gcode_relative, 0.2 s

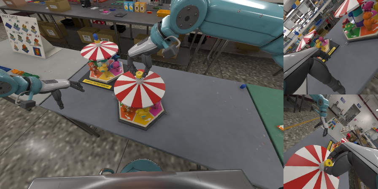R 462 -4 243, 0 0 -100, 45 89 0, 22, tips 15 29 124, 21 66 125, 3 65 125. L 453 331 106, 0 0 -100, -87 50 0, 96, tips 15 12 123, 21 -106 124, 4 -106 125. Base. Camera 171 -2 486, 61 -2 -79, -3 -100 0

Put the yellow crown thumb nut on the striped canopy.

T1 G91 G1 X0.1 Y0.0 Z-4.2 A0.0 B0.0 C0.0 S6.8
